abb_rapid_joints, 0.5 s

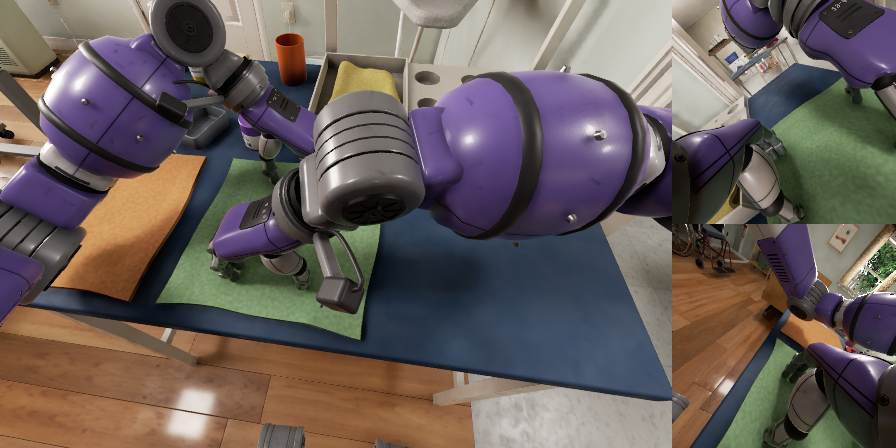R joints 115 21 -88 126 68 -60 21, 334 115 17, 0 0 -100, 5 100 0, 70, tips 15 4 124, 21 89 125, 4 89 125, -13 89 122. L joints 83 36 -35 103 86 -93 -44, 493 104 17, 0 0 -100, 5 100 0, 69, tips 15 -4 124, 21 -89 125, 4 -89 125, -13 -90 121. Torso joints 265. Base. Head 8 56. Camera 198 10 354, 55 8 -83, 14 -99 0
T_ROB_R: MoveAbsJ [114.5,20.6,-87.6,126.1,68.0,-60.0,20.5], vmax, fine, tool0;
T_ROB_R: g_MoveTo 70.1;
T_ROB_R: Set_thumb [14.8,4.1,124.3];
T_ROB_R: Set_index [21.0,89.0,125.2];
T_ROB_R: Set_middle [3.8,89.3,125.2];
T_ROB_R: Set_ring [-12.8,89.4,121.9];
T_ROB_L: MoveAbsJ [82.6,35.8,-34.9,102.6,86.1,-92.7,-43.7], vmax, fine, tool0;
T_ROB_L: g_MoveTo 69.5;
T_ROB_L: Set_thumb [14.6,-4.4,124.2];
T_ROB_L: Set_index [21.2,-88.9,125.2];
T_ROB_L: Set_middle [4.0,-88.8,124.9];
T_ROB_L: Set_ring [-12.7,-89.9,121.3];
Set_torso [264.6];
Set_base [0.0,0.0,0.0];
Set_head [7.9,56.0];

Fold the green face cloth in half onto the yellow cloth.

T_ROB_R: MoveAbsJ [114.1,20.7,-88.0,126.0,67.4,-59.7,20.3], vmax, fine, tool0;
T_ROB_R: g_MoveTo 54.8;
T_ROB_R: Set_thumb [15.7,8.0,124.1];
T_ROB_R: Set_index [20.9,85.2,125.3];
T_ROB_R: Set_middle [3.8,86.3,124.9];
T_ROB_R: Set_ring [-12.8,87.4,121.9];
T_ROB_L: MoveAbsJ [82.3,35.8,-35.1,102.4,85.8,-92.4,-44.0], vmax, fine, tool0;
T_ROB_L: g_MoveTo 65.7;
T_ROB_L: Set_thumb [15.5,-8.2,124.3];
T_ROB_L: Set_index [21.1,-85.7,125.4];
T_ROB_L: Set_middle [3.9,-86.7,125.2];
T_ROB_L: Set_ring [-12.7,-86.9,121.3];
Set_base [0.2,0.0,0.0];
Set_head [7.9,55.9];
